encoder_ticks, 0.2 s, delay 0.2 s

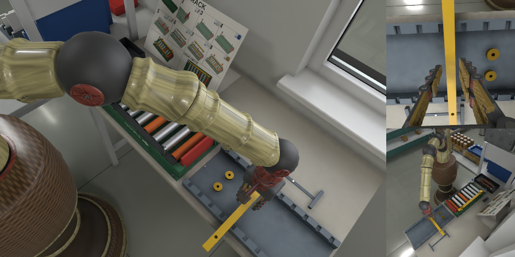R joints 59 47 24 58 0 52 -48, 417 -631 873, -1 1 -100, 18 98 1, 36. Torso joints 263. Camera 59 -618 1694, 48 27 -84, 57 -82 6
2714,2584,2319,2704,2047,2637,1499,36,263

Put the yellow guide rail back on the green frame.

2714,2599,2322,2698,2047,2624,1499,36,263
